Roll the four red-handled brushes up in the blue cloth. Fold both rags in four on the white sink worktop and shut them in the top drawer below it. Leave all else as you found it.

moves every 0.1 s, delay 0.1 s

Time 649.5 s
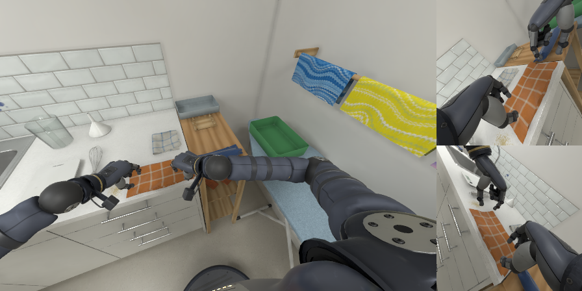C546 R464624332475595520418468547020t515522624i515571625m507543575r490541566l479539560e576597319 L423624327504596528468527409020t515478624i515429625m506457574r490460566l479461559e369579226 E480546

R491501500503491494500 L504501513496511504500
R490500500503490494500 L504500514497511503500
R490500501503490494500e488486512 L504501514497511503500
R490500501503491494500e487485512 L504501514496511503500e504492522
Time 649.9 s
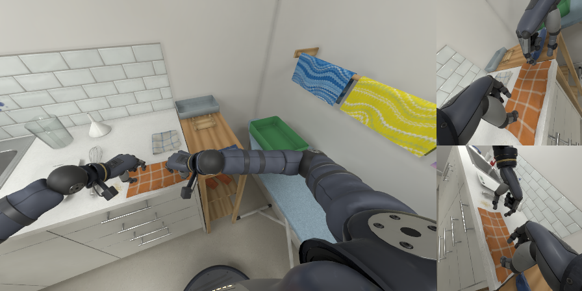C546 R460624332480596521409474534020t515522624i515571625m507543575r490541566l479539560e571592323 L424624333503598522453521414020t515478624i515429625m506457574r490460566l479461559e370577235 E480546

R490501500503491493500e487487510 L504500514496511504500
R491501500503490493500 L503500514497511504500
R491500500503490494500 L504501513497511503500
R490501500502491494500 L504501513497510503500
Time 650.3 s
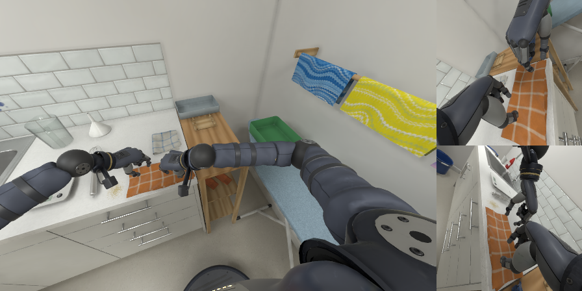C546 R456625332486596523404481521020t515522624i515571625m507543575r490541566l479539560e566588326 L426625338501599517440514421020t515478624i515429625m506457574r490460566l479461559e372574242 E480546

R490501500502491494500 L504501513497510504500
R491501500503491494500 L504500513497510504500
R491500500503491494500 L504500513497510503500
R492501499503491494500 L504500513497510503500
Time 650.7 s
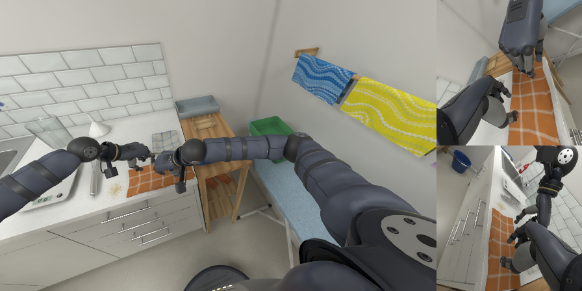C546 R452625332492596525401490507020t515522624i515571625m507543575r490541566l479539560e560584329 L427625344498599512428507431020t515478624i515429625m506457574r490460566l479461559e376574251 E480546

R491501499503491494500 L504502512497510503500
R491502500502492495500 L504504510497509502500
R491505501501492497500 L504506509497509501500
R491507501501491498500 L505507508497509500500
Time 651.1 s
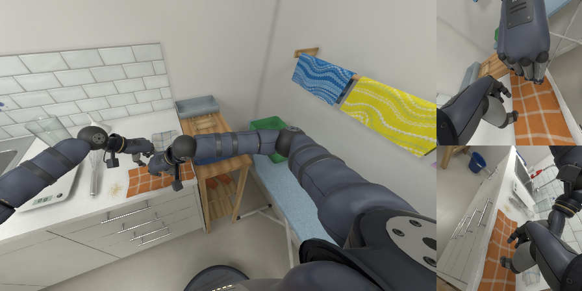C546 R449626332497596528400498494020t515522624i515571625m507543575r490541566l479539560e553580331 L429626349496600508418501442020t515478624i515429625m506457574r490460566l479461559e381575260 E480546

R491508501500491499500 L506508508498508499500
R491509501500491500500 L506509507498508499500
R492510501500492501500 L506509506498508499500
R492509501500492501500 L506509506498507499500
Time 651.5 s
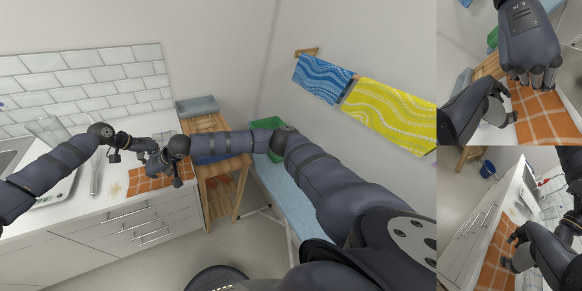C546 R445629333495596529402500480020t515522624i515571625m507543575r490541566l479539560e550580331 L431630352497600504412500453020t515478624i515429625m506457574r490460566l479461559e387576266 E480546

R493509502500493500500 L505509506498507499500
R493509502500493500500 L505509505498507499500
R494511501500494500500 L504511504498505499500
R496513501500496500500 L503513502499503500500
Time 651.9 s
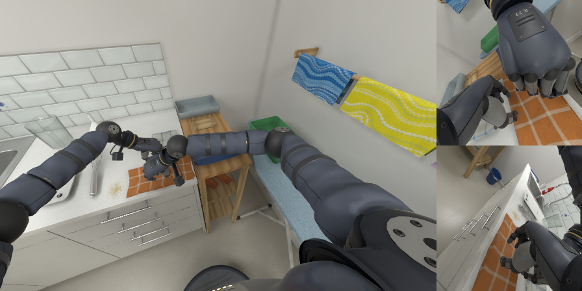C546 R441634334491596528405500468020t515522624i515571625m507543575r490541566l479539560e546581330 L434634355500600501407500464020t515478624i515429625m506457574r490460566l479461559e395579273 E480546

R497516502 L501515501
R498516502 L500515501500500500500
R499510501 L501509501
L501503500
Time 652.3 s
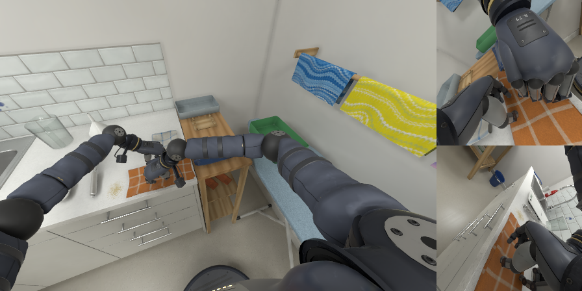C546 R440640334490596527406500466020t515522624i515571625m507543575r490541566l479539560e545584329 L434640355500600500406500466020t515478624i515429625m506457574r490460566l479461559e397581274 E480546

hold
hold
hold
R500501500 L500501500
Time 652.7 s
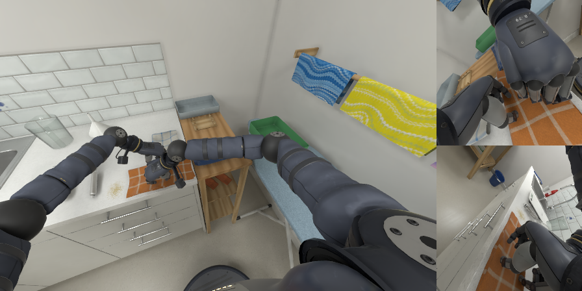C546 R440641335490596527406500466020t515522624i515571625m507543575r490541566l479539560e545584329 L434641355500600500406500466020t515478624i515429625m506457574r490460566l479461559e397582274 E480546

R500502501
R500503501 L500502500
R500503501
R500504500 L500501500
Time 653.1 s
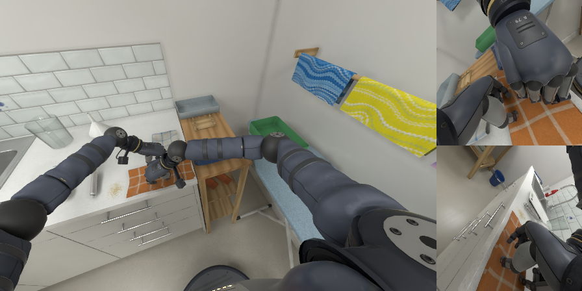C546 R440642335490596527406500466020t515522624i515571625m507543575r490541566l479539560e545584329 L434641355500600500406500466020t515478624i515429625m506457574r490460566l479461559e397582274 E480546

R499503501 L500501500
R500503501 L500502500
Ri500501500 L500502500
hold
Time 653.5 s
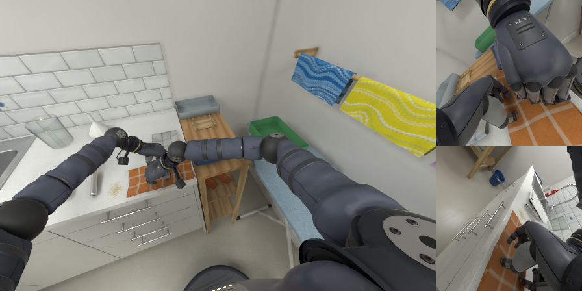C546 R439642335490596528406500466020t514522624i515571625m507543575r490541566l479539560e544585329 L434642355500600500406500466020t515478624i515429625m506457574r490460566l479461559e397582274 E480546

hold
Rt501500501
hold
Rt501503500i500497500 Lt500496500i500503500
Rt501506500i500496500 L500502500i500504500
Lt500496500i500504500
Rt501505500i500496500 L499503500t500497500i500505500
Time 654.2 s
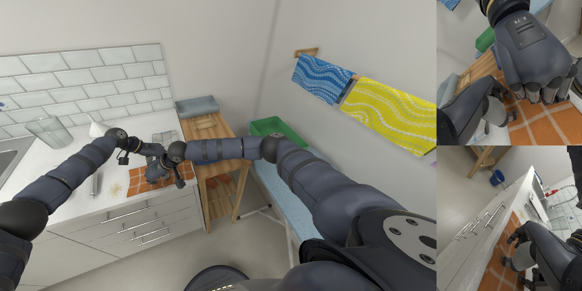C546 R439642335490596528406500466016t514525625i515569625m507543574r490541566l479539560e544585329 L434642355500600500406500466016t515475624i515431625m506457574r490460566l479461559e397582274 E480546

Rt501505500i500496500 Lt500497500i500505500
R500504501t501505500i500496500 Lt500497500i500505500
Rt501505500i500495500 Lt500497500i500505500
Rt501506500i500495500 Lt500497500i501505500
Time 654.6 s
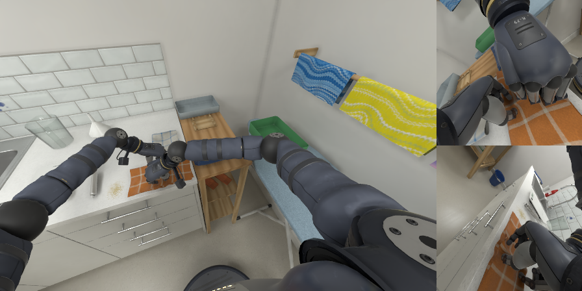C546 R439642336490596528406500466010t514529625i515565625m507543574r490541566l479539560e544585329 L434642356500600500406500466010t515471624i515435626m506457574r490460566l479461559e397583274 E480546

Rt502506500i501494500 L499504501t500497500i501506500
Rt502506500i501494500 Lt500497500i501506500
Rt502507500i501494500 Lt500497500i501506500
Rt501507499i501493499 Lt500497500i501506500
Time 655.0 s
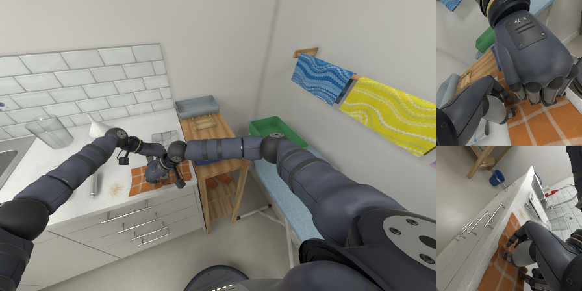C546 R439642336490596528406500466002t514535625i516560626m507543574r490541566l479539560e544585329 L434642356501600501406501466004t515468624i516441626m506457574r490460566l479461559e397583274 E480546

Rt501507499i501492499 Lt500496500i501506499
Rt501508499 L498504500t500496500i501507499
Ri501493499 Lt499496500
Rt501507499i500498499 Lt500495500i500501500
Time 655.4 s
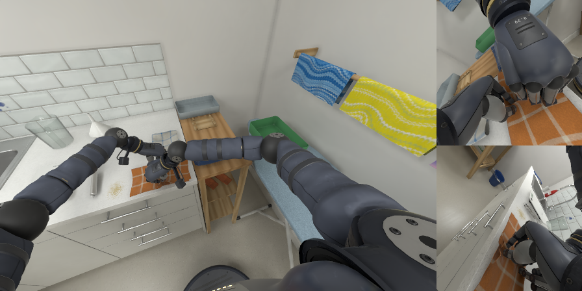C546 R439642336489596528406499466000t514540625i516556626m506543574r490541566l479539560e544585329 L434642356500600501406501466000t515465624i517446626m506457574r490460566l479461559e398583274 E480546

Rt502510496i502489496m500500499r500500499l500500499 Lt500495500
Rt503519492i504480492m500500497r500500497l500500497 Lt500494499
Rt504525489i505473488 L499504500t500493499i500501499
Rm500500497r500500497l501500497 Lt500494500i500503499
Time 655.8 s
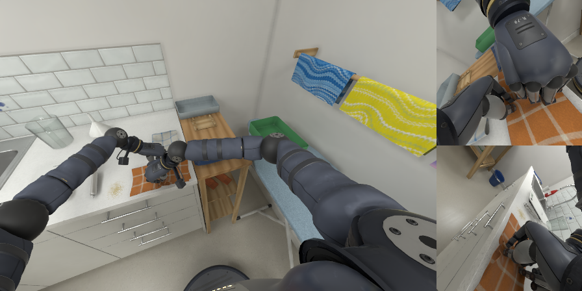C546 R439642336489596528406499466000t514541625i516555626m507544572r490541564l479539558e544585329 L434642356500600500406500466000t515462625i516445627m506457574r490460566l479461559e398582274 E480546

Rm500500497r500500497l501501497 Lt501490497i502513496m500500499r500500499l500500499
Rm500500497 Lt502482492i504522492m500500497r500500497l501500497
Rm500500497r500500497l500500498 Lt503475489i505528488
Rm500500497l500500498 Lt503474489m500500497r500500497l501499497
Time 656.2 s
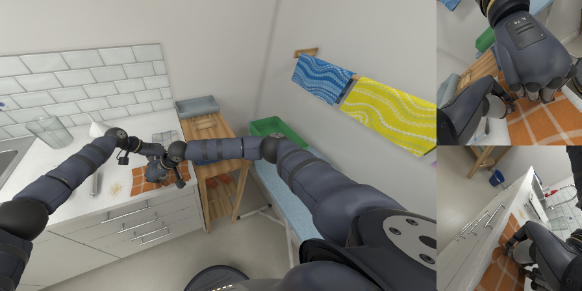C546 R439642336490596528406499466000t514542625i516554626m507544568r491540560l479540554e544585329 L434642356500600500406500466000t515462625i516447626m506457572r490460563l479461557e397582274 E480546

Rm500500497r499500497l500500498 L499503500m500500497r500500497
Rm500500497l500501498 Lm500500497r500500497l500500498
R501505501m500500497r500501498 L499504500m500500497r500500497l500500498
Rm500501498l500501499 Lm500500497l500499498
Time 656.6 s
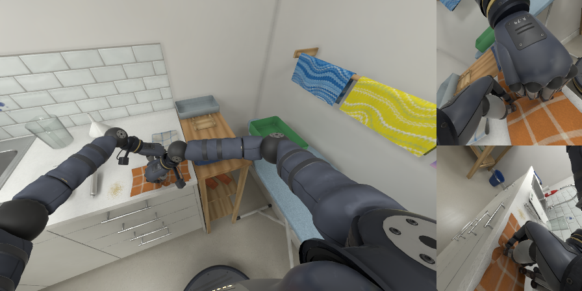C546 R439642336489596528406499466000t514542625i516554626m507544564r490541557l479540552e544585329 L434642356500600500406500466000t515462625i516447626m506456568r490460560l479461554e397582274 E480546

Rm500501498r500501499l500501499 Lm500500497r500499497l500499498
Rr499501499 Lm500500497l500499498
Rr499501499
Rr500502499l500501500 Lm500499498r500499499l500499499
R501504500 Ll500499499
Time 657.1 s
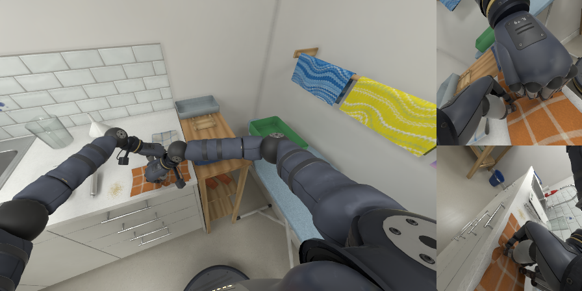C546 R439642336490596528406499466000t514542625i516554626m507545563r490543556l478542551e544585329 L434642356500600500406500466000t515462625i516447626m506456563r490459557l478458551e397582274 E480546

Lm500499499r499499499
R501505501 Lr499499499
Lr499498499
hold
Lr500499500
hold
hold
R501504501
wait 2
R501500500 L499500500
R501496500 L499496500
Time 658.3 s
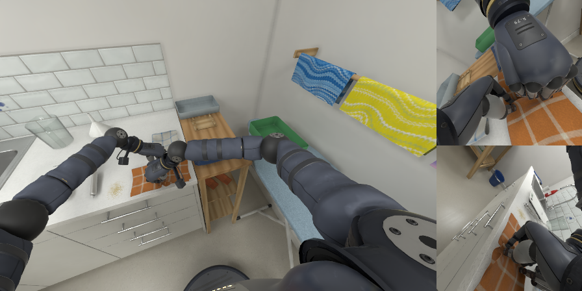C546 R439642336490596528406500466000t514541625i516554626m507545563r490543556l478542551e544585329 L434642356500600500406500466000t515462625i516447626m506455563r490457556l478458551e397582274 E480546

R500491501 L500491501
R500488500t502518493i503482493 L500487500
R500486499t502512496i502487496 L500486500
R500486500 L500486500500501500500
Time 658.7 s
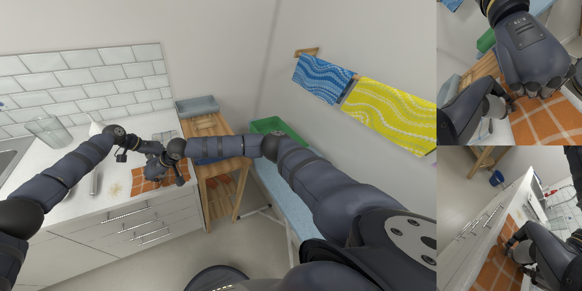C546 R439638335490596527406500466000t515541625i517554626m507545563r490543556l478542551e545583329 L434638355500600500406500466000t515462625i516447626m506455563r490457556l478458551e397581273 E480546

R500488501 L501488500
R500491500 L500491500
Rt502514495 L500495500
R500498500
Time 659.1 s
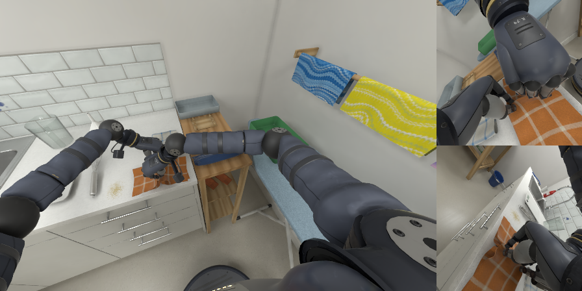C546 R439634335490596527406500466000t514540625i517553626m507545563r490543556l478542551e545581330 L434633355500600500406500466000t515462625i516447626m506455563r490457556l478458551e396579274 E480546

hold
hold
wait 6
R500496499 L500496500
R500491499 L500492500
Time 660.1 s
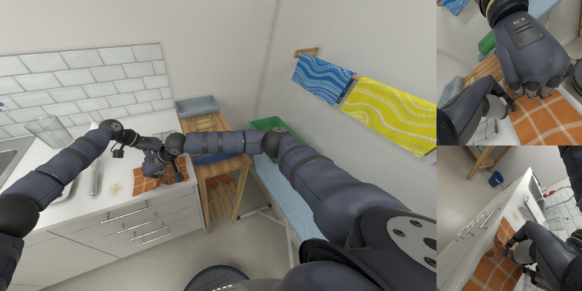C546 R439633335490596527406500466000t514540625i517553626m507545563r490543556l478542551e545581330 L434633355500600500406500466000t515462625i516447626m506455563r490457556l478458551e395579274 E480546

R500488500 L500488500
R500487500 L501487499
R500486499 L500485500
R500484499 L500484500
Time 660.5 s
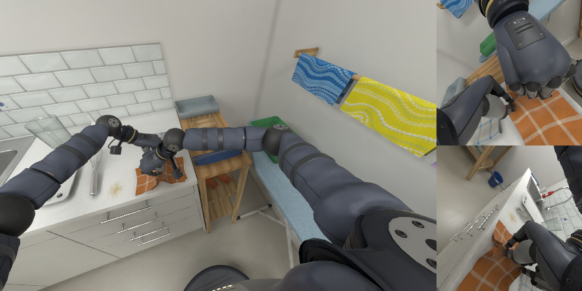C546 R439628335490596527406500466000t514540625i517553626m507545563r490543556l478542551e545579331 L434628355500600500406500466000t515462625i516447626m506455563r490457556l478458551e395577274 E480546

R500484500 L500485500
R500486500 L501486500
R500488500 L501488500
R500490500 L500490500
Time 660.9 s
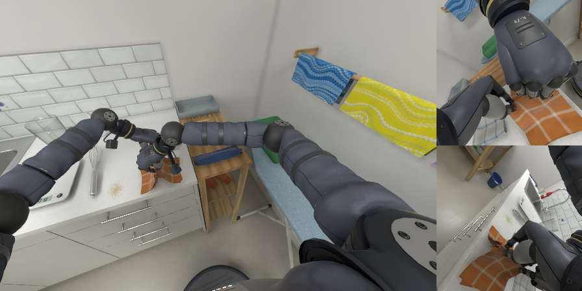C546 R439622335490596527406500466000t514540625i517553626m507545563r490543556l478542551e545576332 L435622355500600500406500466000t515462625i516447626m506455563r490457556l478458551e394574274 E480546

R500494500
L500498500
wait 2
L501499500
R501496500 L501496500
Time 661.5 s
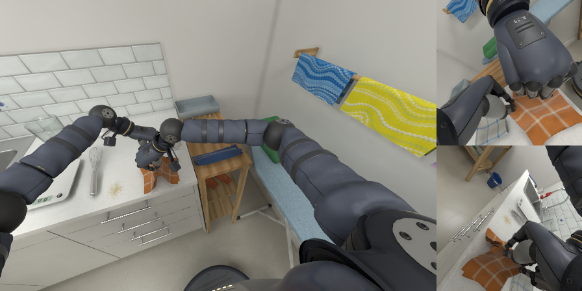C546 R439620335490596527406500466000t514540625i517553626m507545563r490543556l478542551e545574332 L434620355500600500406500466000t515462625i516447626m506455563r490457556l478458551e394573274 E480546

R501491500 L501491500e498492501
R501488501500499500500 L501488501
R501488501 L501488501
R502487502 L503487502
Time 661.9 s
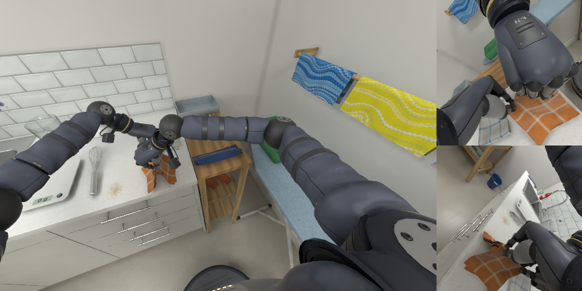C546 R439616336490596527406500466000t514540625i517553626m507545563r490543556l478542551e545573333 L435616356500600500406500466000t515462625i516447626m506455563r490457556l478458551e393571274 E480546

R503486502e502488503 L503486502
R505486504e503488503 L505486503
R507487505e505492502 L507487504500499500500
R509490505 L509489505
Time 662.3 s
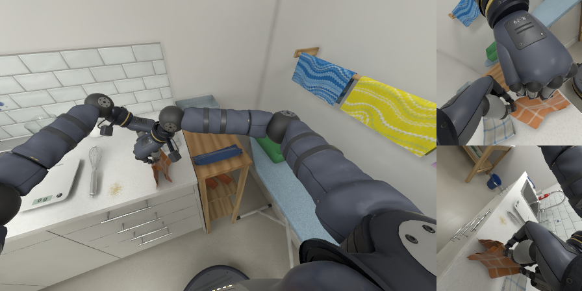C546 R441610337490596527406500466000t514540625i517553626m507545563r490543556l478542551e546569334 L437610357500600500406500466000t515462625i516447626m506455563r490457556l478458551e394568276 E480546

R511492506 L511491507
R514493508 L514494508
R515495508 L515496508
R515496508 L515496507
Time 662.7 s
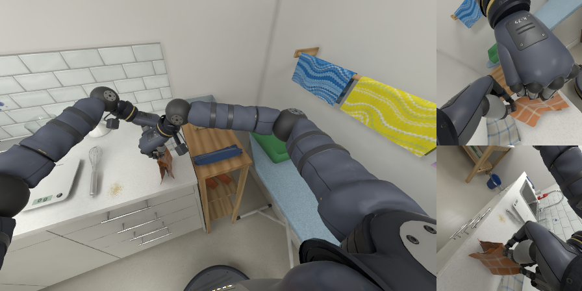C546 R446607340490596527406500466000t514540625i517553626m507545563r490543556l478542551e551567334 L442607360500600500406500466000t515462625i516447626m506455563r490457556l478458551e397566279 E480546

R513497507 L513496507
R512497507 L512497506
R511497505 L511498506
R510497505 L510497505
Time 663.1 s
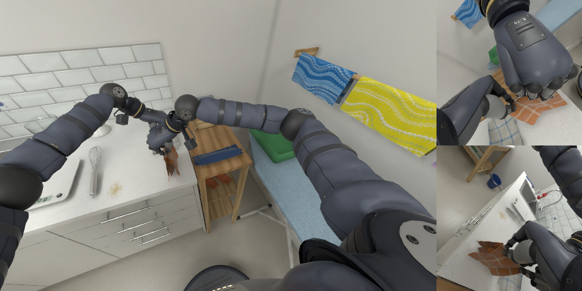C546 R452605343490596527406500466000t514540625i517553626m507545563r490543556l478542551e556567334 L447605363500600500406500466000t515462625i516447626m506455563r490457556l478458551e402565282 E480546

R509498504 L509497505
R505499503
hold
hold
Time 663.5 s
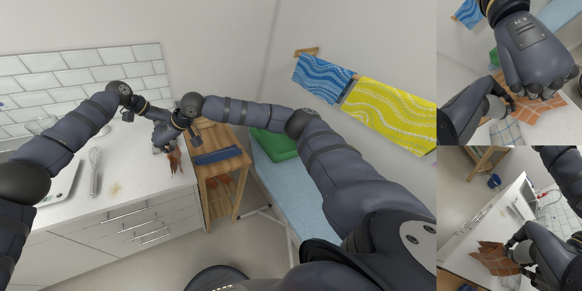C546 R455605345490596527406500466000t514540625i517553626m507545563r490543556l478542551e559567334 L450604365500600500406500466000t515462625i516447626m506455563r490457556l478458551e405564284 E480546

hold
hold
L501500500
hold
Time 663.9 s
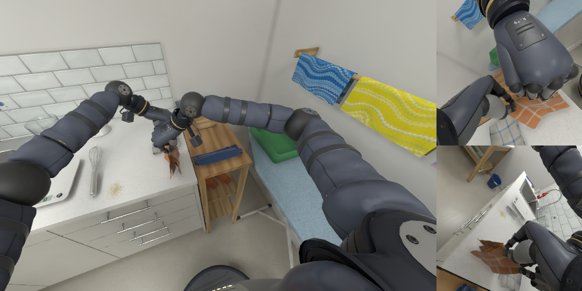C546 R455605345490596527406500466000t514540625i517553626m507545563r490543556l478542551e559567334 L450605365500600500406500466000t515462625i516447626m506455563r490457556l478458551e405564284 E480546

hold
hold
hold
hold
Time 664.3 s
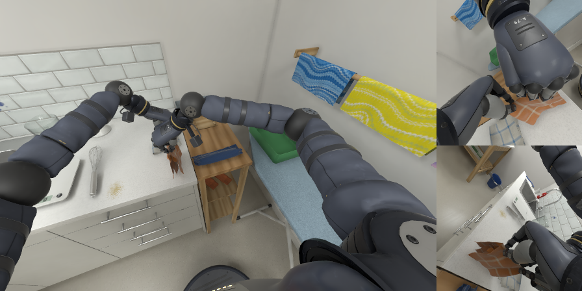C546 R455605345490596527406500466000t514540625i517553626m507545563r490543556l478542551e559567334 L450605365500600500406500466000t515462625i516447626m506455563r490457556l478458551e405564284 E480546

hold
hold
hold
hold
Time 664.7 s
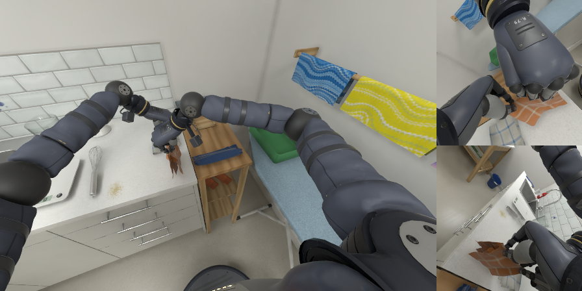C546 R455605345490596527406500466000t514540625i517553626m507545563r490543556l478542551e559567334 L450605365500600500406500466000t515462625i516447626m506455563r490457556l478458551e405564284 E480546

hold
hold
hold
hold
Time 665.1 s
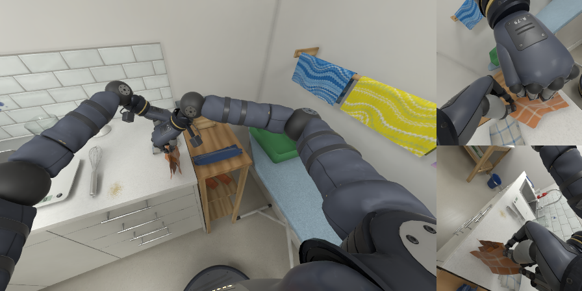C546 R455605345490596527406500466000t514540625i517553626m507545563r490543556l478542551e559567334 L450605365500600500406500466000t515462625i516447626m506455563r490457556l478458551e405564284 E480546

hold
hold
hold
hold
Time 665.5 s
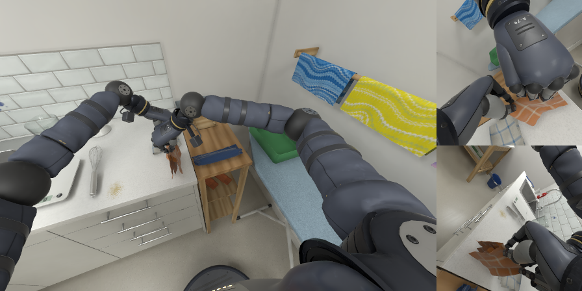C546 R455605345490596527406500466000t514540625i517553626m507545563r490543556l478542551e559567334 L450605365500600500406500466000t515462625i516447626m506455563r490457556l478458551e405564284 E480546

hold
hold
hold
hold
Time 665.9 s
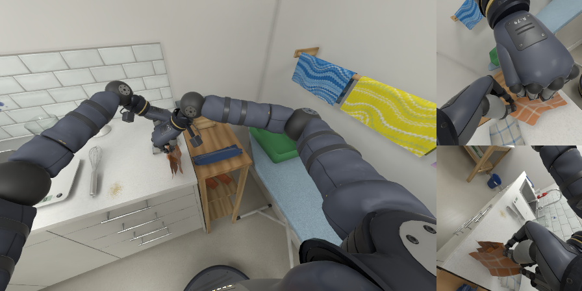C546 R455605345490596527406500466000t514540625i517553626m507545563r490543556l478542551e559567334 L450605365500600500406500466000t515462625i516447626m506455563r490457556l478458551e405564284 E480546

hold
hold
hold
hold
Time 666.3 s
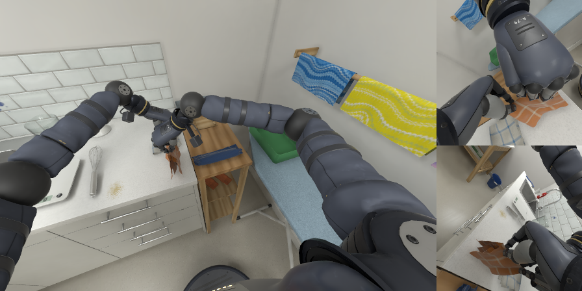C546 R455605345490596527406500466000t514540625i517553626m507545563r490543556l478542551e559567334 L450605365500600500406500466000t515462625i516447626m506455563r490457556l478458551e405564284 E480546

hold
hold
hold
hold
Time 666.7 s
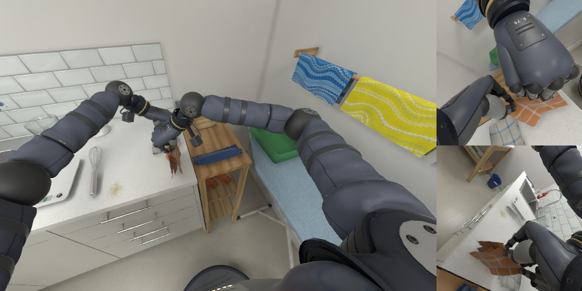C546 R455605345490596527406500466000t514540625i517553626m507545563r490543556l478542551e559567334 L450605365500600500406500466000t515462625i516447626m506455563r490457556l478458551e405564284 E480546

hold
hold
hold
R500500499501500496500 L500499499501500497500
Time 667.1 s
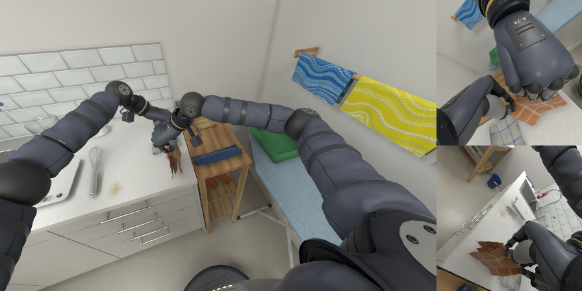C546 R455605345490596527406500466000t514540625i517553626m507545563r490543556l478542551e559567334 L450605365500600500406500466000t515462625i516447626m506455563r490457556l478458551e405564284 E480546

R500500499503500493500 L499497498502500493500
R499500498504500490500 L498496498503500490500
R498500498504500489500 L498496498504500489500
R499500498504501488500 L498496497505500488500e488511490
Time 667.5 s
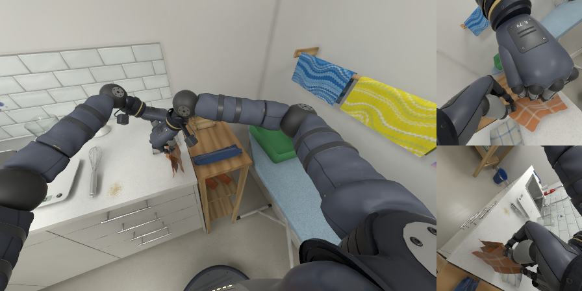C546 R455605344501595531407512466000t514540625i517553626m507545563r490543556l478542551e555564335 L450603364511599503407511466000t515462625i516447626m506455563r490457556l478458551e403567282 E480546

R500500498505501487500 L498495497505500487500e488512489
R500500497505500487500 L499495497504500487500e492514491
R499500498504500488500 L500497497504501488500i505526488e495514492
R499500498504500490500 L499497498504501490500
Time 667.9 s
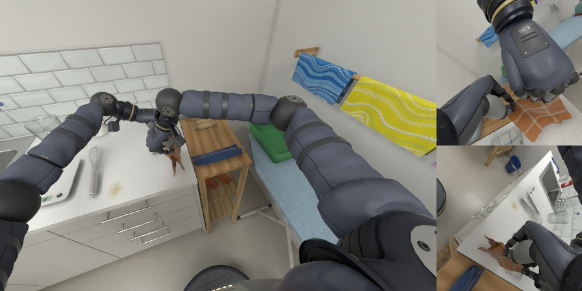C546 R455605344518591537411531468000t514540625i517553626m507545563r490543556l478542551e547558335 L451601363529595510410531468000t515462625i516447626m506455563r490457556l478458551e398572278 E480546

R499501498503500492500 L499498498503500491500
R496503497502500495500 L496502498
R492506497 L492506497501500498500
R489508496500500499500 L489508496
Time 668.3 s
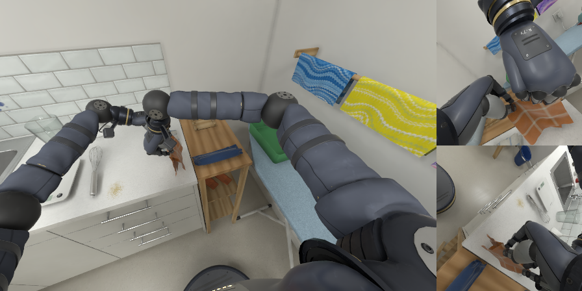C546 R454606343527587541414541469000t514540625i517553626m507545563r490543556l478542551e539556334 L449602362539591514414541469000t515462625i516447626m506455563r490457556l478458551e396578275 E480546

R488509496500500499500 L488509496500500499500
R487510496 L488509496500500498500
R487510495501500499500 L488510495
R487510495 L487510494500500499500
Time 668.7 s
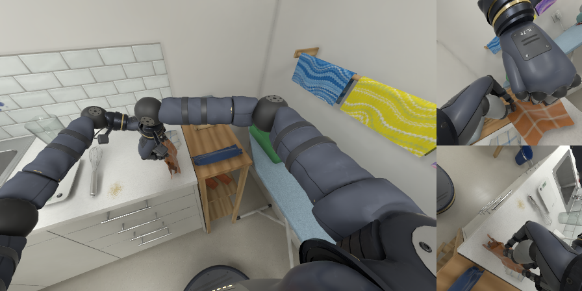C546 R448610341529586541415543470000t514540625i517553626m507545563r490543556l478542551e533558333 L444606360540590514415543469000t515462625i516447626m506455563r490457556l478458551e395580272 E480546

R486511494500500499500 L485510494501500499500
R485512494e484503495 L484512495
R484511494e485502495 L484513495500500501500
R484511495500500502500 L484514495
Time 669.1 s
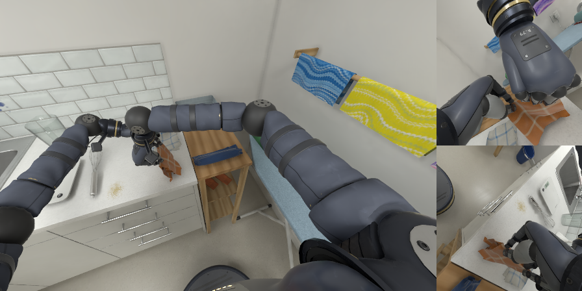C546 R443615339530586541415544470000t514540625i517553626m507545563r490543556l478542551e527559331 L438611359541590515415544470000t515462625i516447626m506455563r490457556l478458551e393583270 E480546

R484512494 L483516495499500502500
R483512494500500502500 L483515495499500502500
R483512494 L484514495
R490507497500500501500 L489509497e497498498
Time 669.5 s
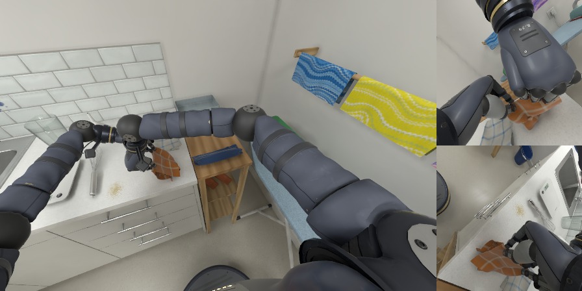C546 R435620336528587541414542470000t514540625i517553626m507545563r490543556l478542551e519562328 L430617356539591514414541469000t515462625i516447626m506455563r490457556l478458551e391584267 E480546

R497502499 L496503499e498497500
L500500500500500501500
hold
hold
